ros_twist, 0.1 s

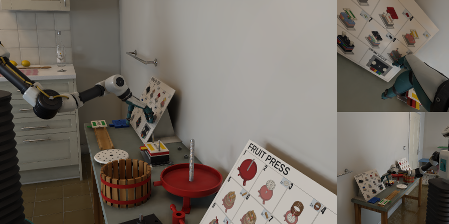R 503 -577 113, 2 -1 -100, 77 -64 2, 91, tips 15 -7 124, 20 97 127, 4 102 125, -12 102 121, -28 101 104. Base. Camera -720 -1501 596, 82 51 -27, 53 -85 1

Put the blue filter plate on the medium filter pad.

twist: {linear: {x: 0.130, y: 0.202, z: -0.013}, angular: {x: 0.03, y: 0.05, z: -0.01}}
gripper: {position: 0.092}
thumb: {thumb_x: 0.000, thumb_y: 0.000, thumb_z: 0.000}
index: {index_x: 0.000, index_y: 0.000, index_z: 0.000}
middle: {middle_x: 0.000, middle_y: 0.000, middle_z: 0.000}
ring: {ring_x: 0.000, ring_y: 0.000, ring_z: 0.000}
little: {little_x: 0.000, little_y: 0.000, little_z: 0.000}
cmd_vel: {linear: {x: 0.000, y: 0.000}, angular: {z: 0.00}}
